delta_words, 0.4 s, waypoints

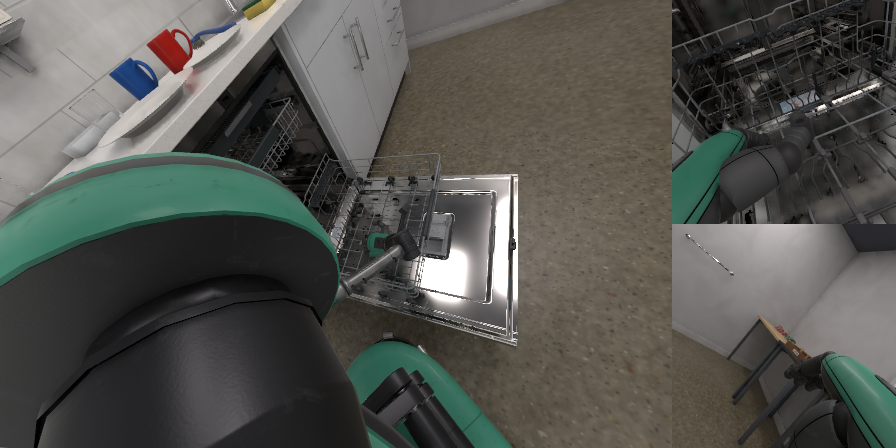R 539 87 -33, 41 81 42, 54 -59 60, 96, tips 15 -12 123, 21 106 124, 4 106 125, -13 107 122, -28 104 102. L -126 702 395, 5 94 35, 94 7 -33, 8, tips 72 -81 76, 21 -105 124, 3 -102 126, -15 -101 123, -29 -104 102. Base. Head 59 40. Camera 1005, -34 75 57, 91 41 0

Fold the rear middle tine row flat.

R right 0t500500500r500500500 L left 78 down 15 away 42 tipaway 4 ccw 4 tipleft 11 open 1t501500500i500500500m500496500r502495499l501500500 B500500500
